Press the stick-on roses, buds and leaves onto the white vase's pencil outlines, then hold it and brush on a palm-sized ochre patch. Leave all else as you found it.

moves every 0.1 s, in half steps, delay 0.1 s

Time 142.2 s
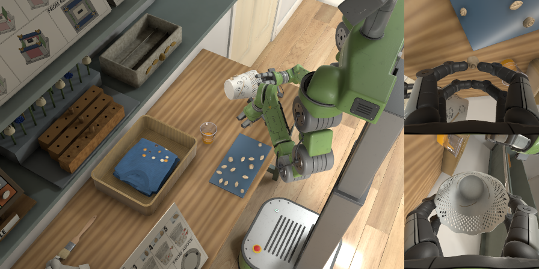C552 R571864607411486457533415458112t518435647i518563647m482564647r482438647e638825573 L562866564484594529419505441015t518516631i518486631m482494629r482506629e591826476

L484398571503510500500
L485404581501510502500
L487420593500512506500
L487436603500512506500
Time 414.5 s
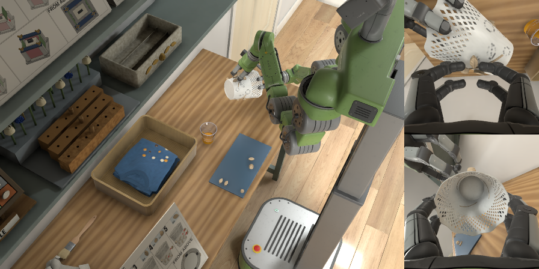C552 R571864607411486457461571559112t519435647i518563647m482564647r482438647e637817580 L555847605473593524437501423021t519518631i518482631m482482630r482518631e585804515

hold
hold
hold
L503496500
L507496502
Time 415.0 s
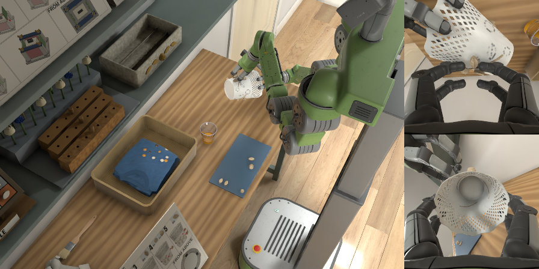C552 R571864606411486457461571559112t519435647i518563647m482564647r482438647e637817580 L555847605473593524437502423021t519518631i518482631m482482630r482518631e585804515

hold
hold
L500496497
hold
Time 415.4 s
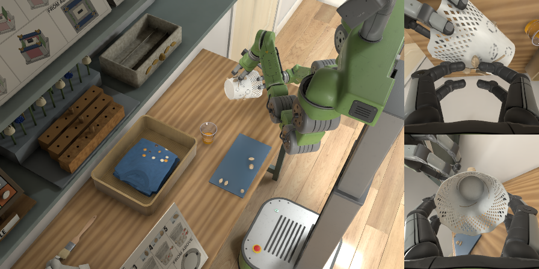C552 R571864607411486457461571559112t519435647i518563647m482564647r482438647e637817580 L556846605473593524437501423021t519518631i518482631m482482630r482518631e586803516

hold
hold
L500494497
L500490494
L498490491501494502500
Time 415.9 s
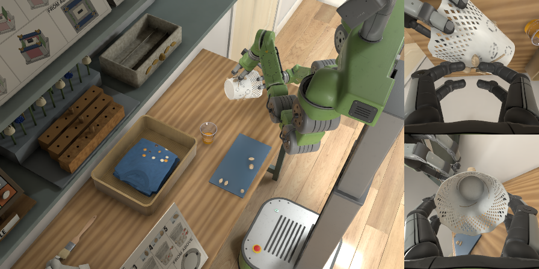C552 R571864606411486457461571559112t519435647i518563647m482564647r482438647e637817580 L556846605473593524437502423021t519518631i518482631m482482630r482518631e585803516

Rt499526503i501458501m501456501r501536501 L497494487501488502500
Ri501458501m501456501r501536501 L498498488503486500500
Ri501458501m501456501r501536501 L499504493502490499500
Ri501458501m501456501r501536501 L499508496
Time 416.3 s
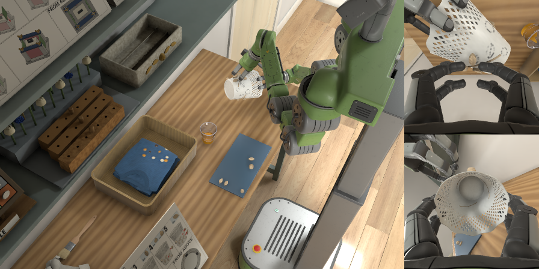C552 R571864606411486457461571559112t519435647i518563647m482564647r482438647e637817580 L555845604471593523443502418021t519518631i518482631m482482630r482518631e586803515

Ri501458501m501456501r501536501 L500506497500498500500
Ri501458501m501456501r501536501
Ri501458501m501456501r501536501
Ri501458501m501456501r501536501
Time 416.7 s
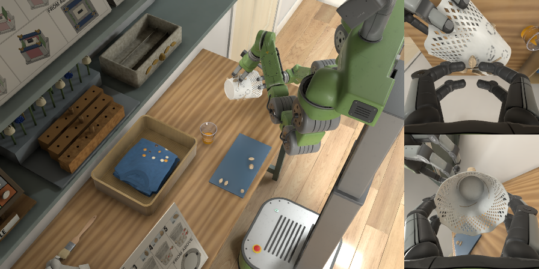C552 R571864606411486457461571559112t519435647i518563647m482564647r482438647e637817580 L555846604471593522444502417021t519518631i518482631m482482630r482518631e586803515

Ri501458501m501456501r501536501
Ri501458501m501456501r501536501 Lt500497500i500503500m500502501r500497500
Ri501458501m501456501r501536501 Lt500495500i500505500m500504501r500495500
Ri501458501m501456501r501536501 L500500497i500505500m500505500r500495500
Ri501458501m501456501r501536501 Lt500496500i500505500m500505500r500495500
Ri501458501m501456501r501536501 L500498497i500505500m500505500r500495500
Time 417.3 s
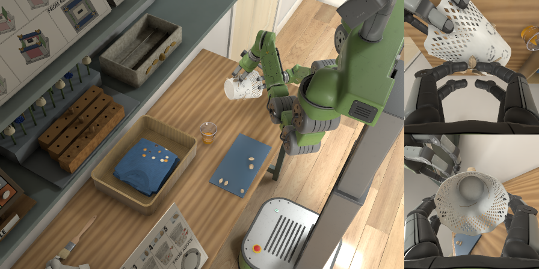C552 R571864607411486457461571559112t519435647i518563647m482564647r482438647e637817580 L555846604471593522444502417011t519513631i518487631m482486631r482513631e586803515

Ri501458501m501456501r501536501 Lt500497500i500505500m500505500r500495500
Ri501458501m501456501r501536501 Lt500502500i500501500m500505500r500495500
Ri501458501m501456501r501536501 L502498496m500505500r500495500
Ri501458501m501456501r501536501 Li500500499m500505500r500496500
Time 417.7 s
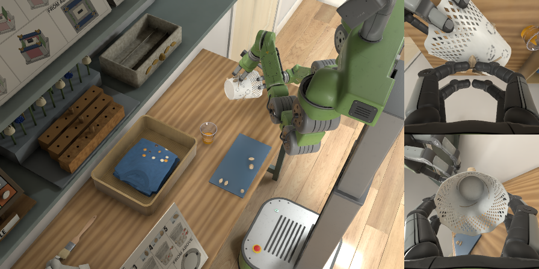C552 R571864606411486457461571559112t519435647i518563647m482564647r482438647e637817580 L555846604471593522444502417009t519514631i518489631m482492631r482507631e586803515

Ri501458501m501456501r501536501 Lt500496498i500505497m500504497r500496497
Ri501458501m501456501r501536501 Lt500492496i500510495m500508494r500492494
Ri501458501m501456501r501537501 Lt500498500i500501500m500503499r500498499
Ri501458501m501456501r501536501 Lt500497498i500504498m500505498r500495498
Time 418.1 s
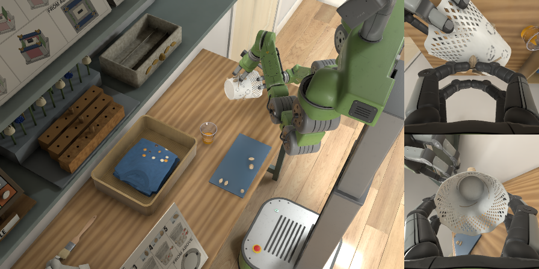C552 R571864606411486457461571559112t519435647i518564647m482564647r482438647e637817580 L555846604471593522444502417008t519513631i518489631m482494630r482506630e586803515

Ri502458501m501456501r502536501 L500496497t499494496i500509495m500509495r500491495
Ri502458501m502456501r502536501 L500494497t499492495i500512492m500512492r500487492
Ri502458501m502456501r502537501 L500490497t500492495
Ri502458501m502456501r502537501 L502486496t500491495i500513492m500513492
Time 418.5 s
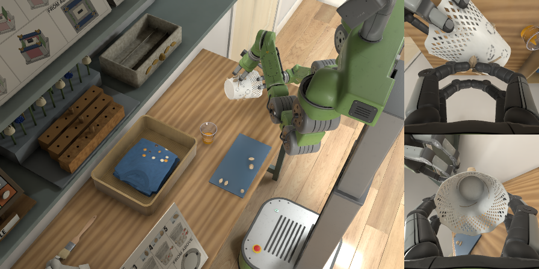C552 R571864606411486457461571559112t519435647i518563647m482564647r482438647e637817580 L555845604471593522444502417008t518513631i518489630m482494630r482505630e586803515

Ri502458501m502456501r502536501 L502488496i500513493
Ri502458501m502456501r502536501 L502492496t500491495
Ri502458501m502456501r502536501
Ri502458501m502456501r502537501
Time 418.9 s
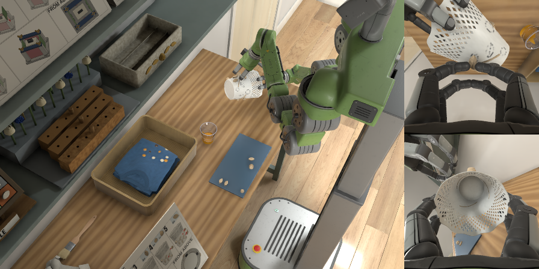C552 R571864606411486457461571559112t519435647i518563647m482564647r482438647e637817580 L555844604471593522444502417007t518513631i518489631m482494630r482505630e586802515

Ri502458501m502456501r502537501
Ri502458501m502456501r502536501
Ri502458501m502456501r502536501 L500500497
Ri502458501m502456501r502536501 L497506497500502500500
Ri502458501m502456501r502537501 L495512497497504500500
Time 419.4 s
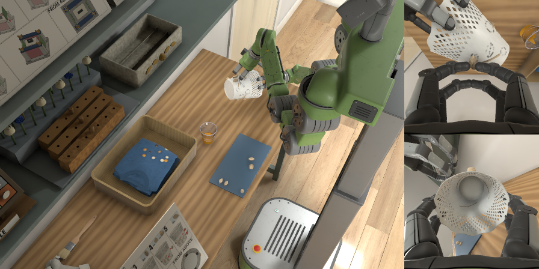C552 R571864607411486457461571559112t519435647i518563647m482564647r482438647e637817580 L555844604471593522444502417007t518513631i518489631m482494630r482505630e586803515

Ri502458501m502456501r502537501 L496512495
Ri502458501m502456501r502537501 L499508496
Rt499526503i502458501m502456501r502536501 L500502497
Ri502458501m502456501r502536501
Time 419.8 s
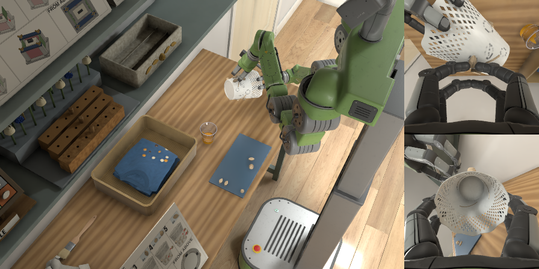C552 R571864607411486457461571559112t519436647i518564647m482564647r482438647e637817580 L554846603472594521442501418007t518513631i518489631m482494630r482505630e585803515

Ri502458501m502456501r502536501
Ri502458501m502456501r502536501
Ri502458501m502456501r502536501 Lt500493496i499510495m500510495r500490495
Ri502458501m502456501r502536501 L500498497t500498498i500503498m500504498r500496498
Ri502458501m502456501r502536501 Lt500501500i500499500m500499500r500501500
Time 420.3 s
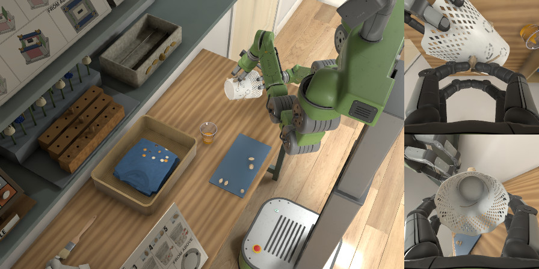C552 R571864607411486457461571559112t518436647i518564647m482564647r482438647e637817580 L554846603472594521442501418008t518513631i518489631m482494631r482505631e585803515

Ri502458501m502456501r502536501 Lt500502500
Ri502458501m502456501r502536501 L500496494t500503500i500498500m500498499r500502499
Ri502458501m502456501r502537501 L499490496t500503500i500497500m500498499r500502499
Ri502458501m502456501r502537501 L499486498t500505500i500494500m500493500r500507500
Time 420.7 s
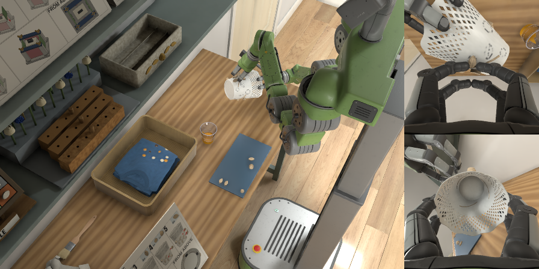C552 R571864607411486457461571559112t518435647i518563647m482564647r482438647e637817580 L554846603472594521442501418011t518515631i518488631m482492630r482507631e585803515

Ri502458501m502456501r502536501 L504488507i500494500m500490500r500510500
Ri502458501m502456501r502536501 L510496515t500502500
Ri502458501m502456501r502536501 L510502512i500498500m500495500
Ri502458501m502456501r502537501 L505506503t500499500
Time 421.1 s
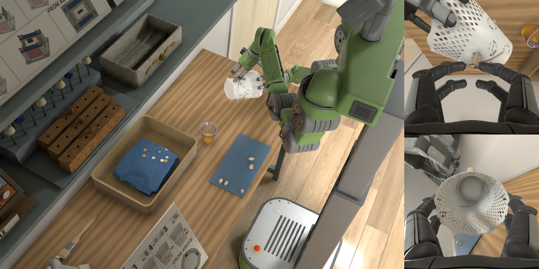C552 R571864607411486457461571559112t518435647i518563647m482564647r482438647e637817580 L555845606472594521442501418021t518519631i518482631m482483630r482517630e585801518

Ri502458501m502456501r502537501 L502506499
Ri502458501m502456501r502537501 L500506497
Ri502458501m502456501r502536501 L500504494
Ri502458501m502456501r502536501
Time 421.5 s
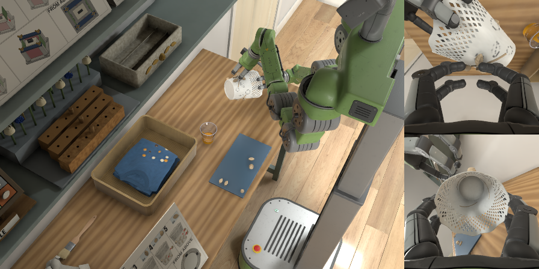C552 R571864607411486457461571559112t518436647i518564647m482564647r482438647e637817580 L555846606472594521442501418020t518518630i518482631m482482630r482518630e585802518

Ri502458501m502456501r502536501 L500496494
Ri502458501m502456501r502536501 L500490494
Ri502458501m502456501r502537501 L498492488
Ri502458501m502456501r502537501 L494498484
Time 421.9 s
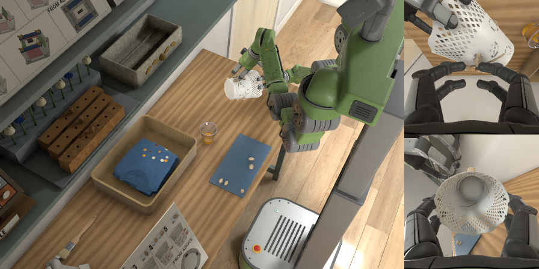C552 R571864607411486457461571559112t518435647i518563647m482564647r482438647e637817580 L555845605472593521442501418020t518518631i518482631m482482630r482518630e585802517

Ri502458501m502456501r502536501 L496506485
Ri502458501m502456501r502536501 L499508493
Ri502458501m502456501r502536501
Ri502458501m502456501r502537501 L502502499
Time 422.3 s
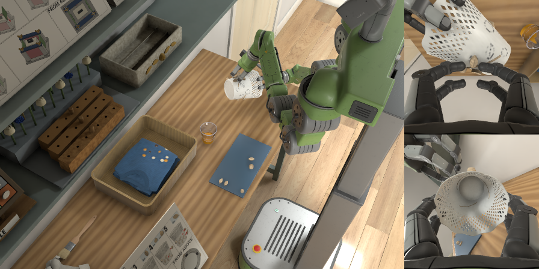C552 R571864606411486457461571559112t518435647i518563647m482564647r482438647e637817580 L554846604472594521442501418020t518518631i518482631m482482630r482518630e585803516

Ri502458501m502456501r502537501
Ri502458501m502456501r502536501
Ri502458501m502456501r502536501
Ri502458501m502456501r502536501
Ri502458501m502456501r502537501
Ri502458501m502456501r502537501 L503496500
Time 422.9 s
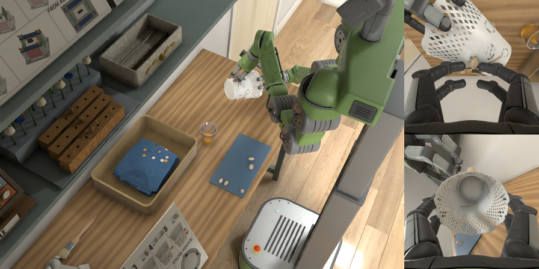C552 R571864606411486457461571559112t518435647i518563647m482564647r482438647e637817580 L554847604472593521442501418020t518518631i518482631m482482630r482518630e585803516

Ri502458501m502456501r502537501 L504496502
Ri502458501m502456501r502536501 L504496502
Ri502458501m502456501r502536501
Ri502458501m502456501r502537501
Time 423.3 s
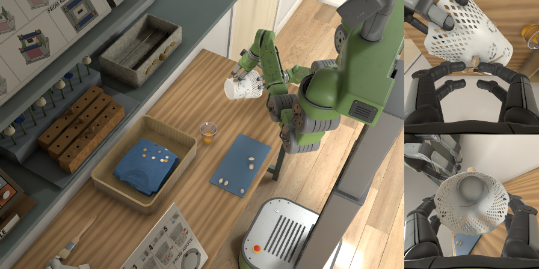C552 R571864607411486457461571559112t518435647i518563647m482564647r482438647e637817580 L554846605472593521442501418020t518518631i518482631m482482630r482518630e585802516

Ri502458501m502456501r502537501 L502498496
Ri502458501m502456501r502537501
Ri502458501m502456501r502536501
Ri502458501m502456501r502536501
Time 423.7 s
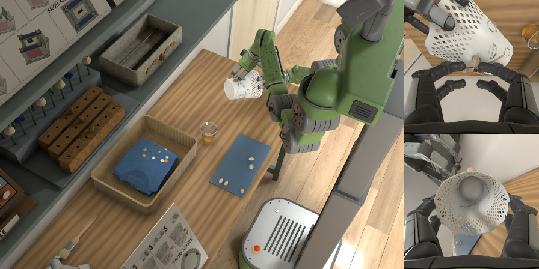C552 R571864606411486457461571559112t518435647i518564647m482564647r482438647e637817580 L555846605472593521442501418020t518518631i518482631m482482630r482518630e585802516

Ri502458501m502456501r502537501
Ri502458501m502456501r502537501
Ri502458501m502456501r502537501 L498494494
Ri502458501m502456501r502536501 L495490491
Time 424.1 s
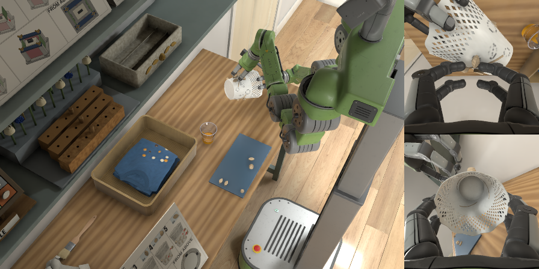C552 R571864607411486457461571559112t518435647i518564647m482564647r482438647e637817580 L554846605472593521442501418020t518518631i518482631m482482630r482518630e585802516

Ri502458501m502456501r502536501 L487490485
Ri502458501m502456501r502537501 L482492481
Ri502458501m502456501r502537501 L486498486
Ri502458501m502456501r502537501 L494504492
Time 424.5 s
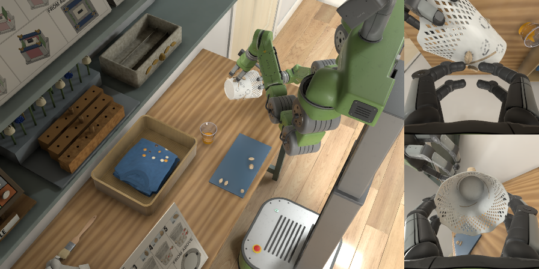C552 R571864606411486457461571559112t518435647i518564647m482564647r482438647e637817580 L551845602472593522442501418020t518518631i518482631m482482630r482518630e584803515

Ri502458501m502456501r502536501 L499506496
Ri502458501m502456501r502536501 L500506497
Ri502458501m502456501r502537501
Ri502458501m502456501r502536501
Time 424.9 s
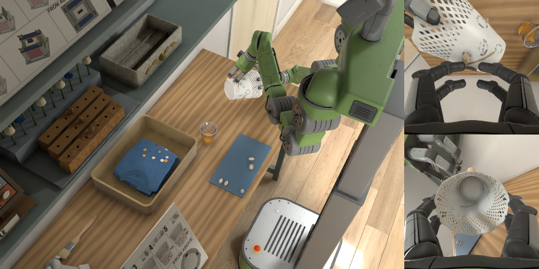C552 R571864606411486457461571559112t518436647i518564647m482564647r482438647e637817580 L551846602472593521442501418020t518518631i518482630m482482630r482518630e584803514

Ri502458501m502456501r502536501 L503494497
Ri502458501m502456501r502536501 L503490497
Ri502458501m502456501r502537501 L510490499
Ri502458501m502456501r502537501 L516496500
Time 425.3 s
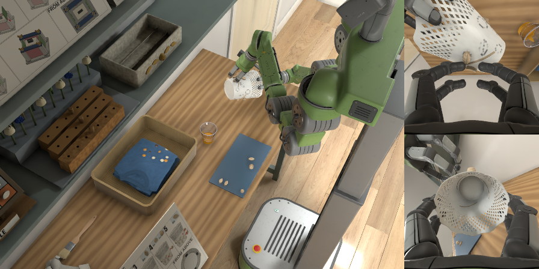C552 R571864606411486457461571559112t518435647i518563647m482564647r482438647e637817580 L552845602472594521442501418020t518518631i518482631m482482630r482518630e584803515

Ri502458501m502456501r502537501 L513504500
Ri502458501m502456501r502537501 L506510498
Ri502458501m502456501r502537501
Ri502458501m502456501r502537501
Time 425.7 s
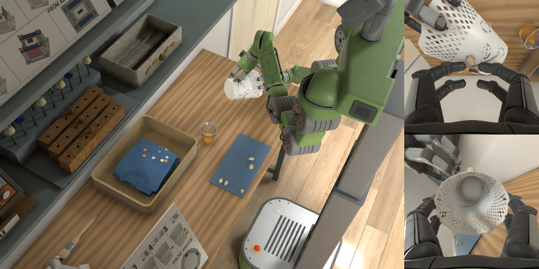C552 R571864607411486457461571559112t518435647i518564647m482564647r482438647e637817580 L553846603472594521442501418020t518518631i518482631m482482630r482518630e585803515

Ri502458501m502456501r502537501
Ri502458501m502456501r502537501
Ri502458501m502456501r502537501
Ri502458501m502456501r502537501
Ri502458501m502456501r502537501
Ri502458501m502456501r502537501 L499498496
Ri502458501m502456501r502537501 L498498491503500500500
Ri502458501m502456501r502537501 L498498491
Ri502458501m502456501r502537501
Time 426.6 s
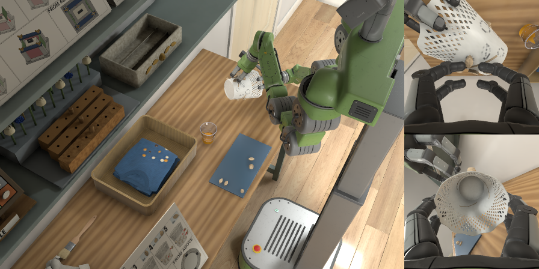C552 R571864607411486457461571559112t518435647i518564647m482564647r482438647e637817580 L553846602472593522442502418020t518518631i518482631m482482630r482518630e585804513

Ri502458501m502456501r502537501
Ri502458501m502456501r502537501 L500498497
Ri502458501m502456501r502537501
Ri502458501m502456501r502537501
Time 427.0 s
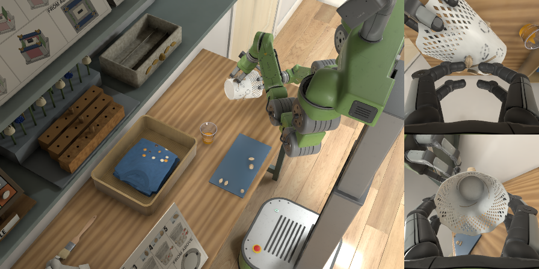C552 R571864606411486457461571559112t518435647i518564647m482564647r482438647e637817580 L553846602472593522442502418020t518518631i518482631m482482630r482518630e585804513

Ri502458501m502456501r502537501
Ri502458501m502456501r502537501
Ri502458501m502456501r502537501
Ri502458501m502456501r502537501 L503494500
Ri502458501m502456501r502537501 L505490503
Ri502458501m502456501r502537501 L513488510
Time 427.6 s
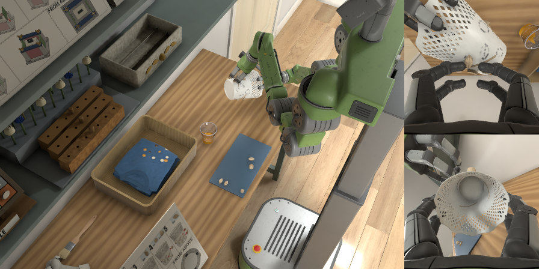C552 R571864606411486457461571559112t518435647i518564647m482564647r482438647e637817580 L553846602472593522442502418020t518518631i518482631m482482630r482518630e585803514

Ri502458501m502456501r502537501 L519492513
Ri502458501m502456501r502537501 L513498510
Ri502458501m502456501r502537501 L507504502
Ri502458501m502456501r502537501 L500506497
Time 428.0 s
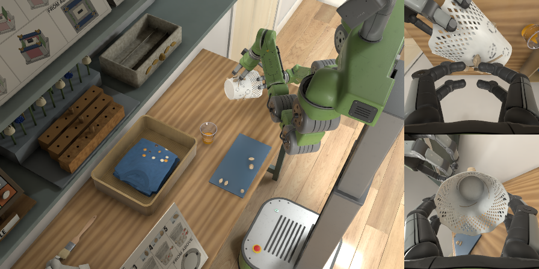C552 R571864607411486457461571559112t518435647i518564647m482564647r482438647e637817580 L555845605472593522442502418020t518518631i518482631m482482630r482518630e586802516

Ri502458501m502456501r502537501 L499506496
Ri502458501m502456501r502536501 L499504496
Ri502458501m502456501r502536501
Ri502458501m502456501r502536501 L502496496
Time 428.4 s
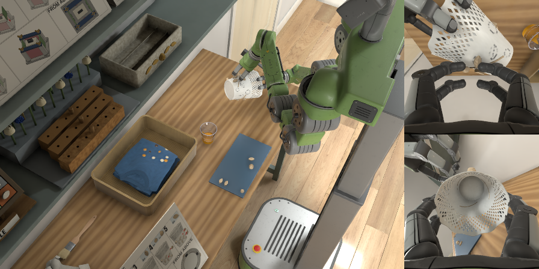C552 R571864606411486457461571559112t518436647i518564647m482564647r482438647e637817580 L555846605472593522442502418020t518517630i518482631m482482630r482518630e586803516

Ri502458501m502456501r502536501 L500490494
Ri502458501m502456501r502537501 L495490491
Ri502458501m502456501r502537501 L491496489
Ri502458501m502456501r502537501 L494506492
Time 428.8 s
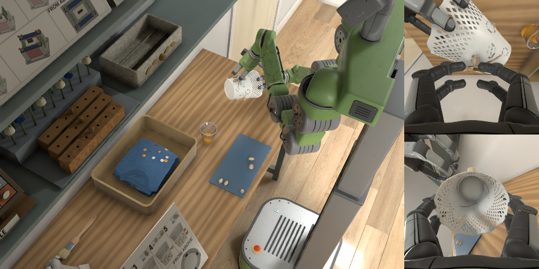C552 R571864607411486457461571559112t518435647i518564647m482564647r482438647e637817580 L554845604472593522442502418020t518518631i518482631m482482630r482518630e586803515

Ri502458501m502456501r502537501 L497510497
Ri502458501m502456501r502537501
Ri502458501m502456501r502537501
Ri502458501m502456501r502537501
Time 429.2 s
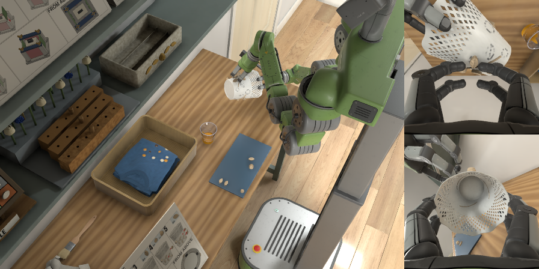C552 R571864607411486457461571559112t518435647i518564647m482564647r482438647e637817580 L554846604472593522442502418020t518518631i518482631m482482630r482518630e585803515

Ri502458501m502456501r502537501 L502500496
Ri502458501m502456501r502537501 L502500496
Ri502458501m502456501r502537501
Ri502458501m502456501r502537501
Ri502458501m502456501r502537501 L503498500
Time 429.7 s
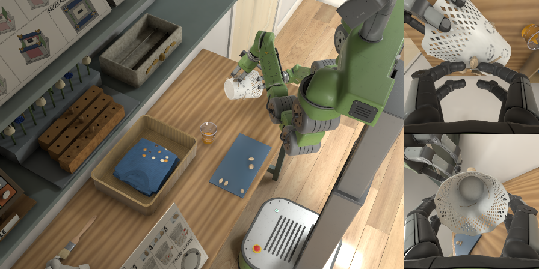C552 R571864606411486457461571559112t518435647i518564647m482564647r482438647e637817580 L554847604472593522442502418020t518518631i518482631m482482630r482518630e585803515

Ri502458501m502456501r502537501 L504496502
Ri502458501m502456501r502537501 L506496500
Ri502458501m502456501r502537501
Ri502458501m502456501r502537501 L502498499
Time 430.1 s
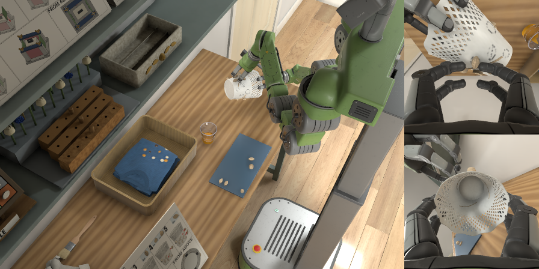C552 R571864607411486457461571559112t518435647i518564647m482564647r482438647e637817580 L555846605472593522442502418021t518519631i518482631m482482630r482518630e586803515

Ri502458501m502456501r502537501
Ri502458501m502456501r502536501
Ri502458501m502456501r502536501 Lt501499499
Ri502458501m502456501r502537501
Ri502458501m502456501r502537501
Ri502458501m502456501r502537501
Ri502458501m502456501r502537501
Ri502458501m502456501r502537501 L503498497
Ri502458501m502456501r502537501 Lt500498499
Ri502458501m502456501r502537501
Ri502458501m502456501r502537501
Ri502458501m502456501r502537501 Lt499498499
Ri502458501m502456501r502537501 L500498494
Ri502458501m502456501r502536501 L499500493
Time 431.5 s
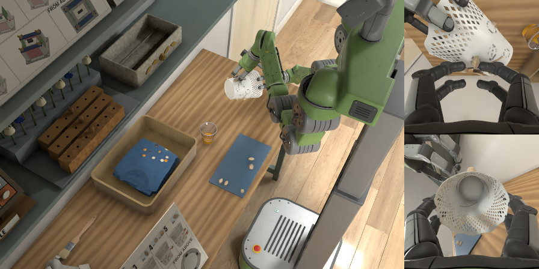C552 R571864607411486457461571558112t518435647i518564647m482564647r482438647e637817580 L555846605472593522442502418021t519519631i518482631m482482630r482518630e586803516

Ri502458501m502456501r502537501 L498500494
Ri502458501m502456501r502537501
Ri502458501m502456501r502537501 L502498499t500499500
Ri502458501m502456501r502536501 L503498500
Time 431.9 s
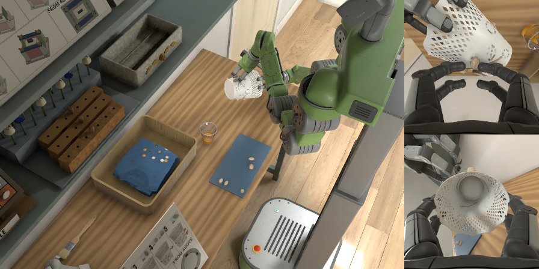C552 R571864606411486457461571559112t518435647i518564647m482564647r482438647e637817580 L554847604472593522442502418019t518517630i518482631m482482630r482518630e586803515

Ri502458501m502456501r502536501
Ri502458501m502456501r502536501
Ri502458501m502456501r502536501 L503498497
Ri502458501m502456501r502536501 Lt500500501
Ri502458501m502456501r502537501
Ri502458501m502456501r502536501
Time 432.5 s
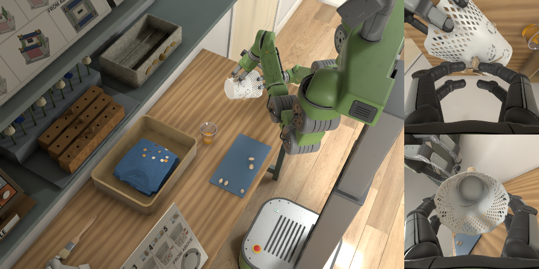C552 R571864607411486458461571558112t518436647i518564647m482564647r482438647e637817580 L555846604472593522442502418021t518518631i518482631m482482630r482518630e586803515

Ri502458501m502456501r502536501
Ri502458501m502456501r502536501
Ri502458501m502456501r502536501 Lt501499499
Ri502458501m502456501r502536501 L498500494
Ri502458501m502456501r502537501 L496498493
Ri502458501m502456501r502537501 L496492493
Ri502458501m502456501r502537501 L499482493
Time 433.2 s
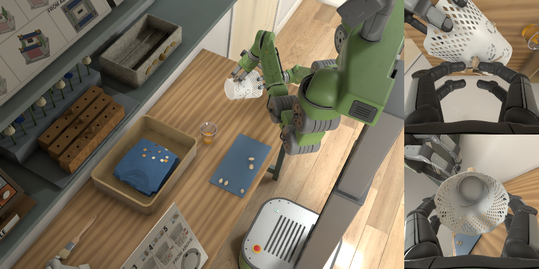C552 R571864607411486457461571559112t518435647i518563647m482564647r482438647e637817580 L554846604472593522442502418020t519518630i518482631m482482630r482518630e586803515

Ri502458501m502456501r502537501 L503470482500492500500t499500500
Ri502458501m502456501r502537501 L506466464501480502500
Ri502458501m502456501r502537501 L507476428503460500500
Ri502458501m502456501r502537501 L507496394503446497500e515522437
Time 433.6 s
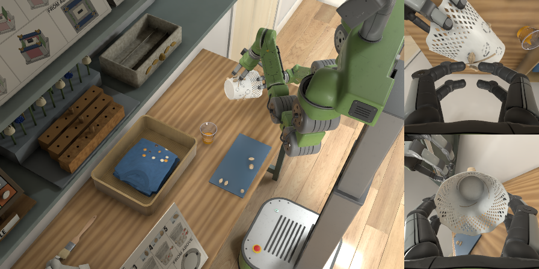C552 R571864607411486457461571559112t518435647i518564647m482564647r482438647e637817580 L555841599469593520450503413020t518518630i518482631m482482630r482518630e587803511

R502496496492498496500i502458501m502456501r502537501e500504497 L507516379503438497500
R500498497482498491500i502458501m502456501r502537501e500510494 L506532377502434496500
R500498497474496488500i502458501m502456501r502537501e501512492 L503546382500434494500
R500498497470496486500i502458501m502456501r502537501e501510492 L501552387500434494500
